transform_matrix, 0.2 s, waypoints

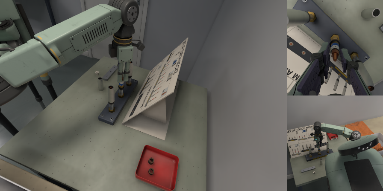R 630 197 151, 0 0 -100, -81 59 0, 21. Base. Camera 899 -192 526, -26 65 -71, 86 49 14
matrix: -0.591 -0.807 0.000 0.630 -0.807 0.591 0.001 0.197 0.000 0.001 -1.000 0.151; gripper: 0.021
base: 0.000 0.000 0.000

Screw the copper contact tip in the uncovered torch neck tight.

matrix: -0.143 -0.990 -0.001 0.630 -0.990 0.143 0.000 0.197 0.000 0.001 -1.000 0.151
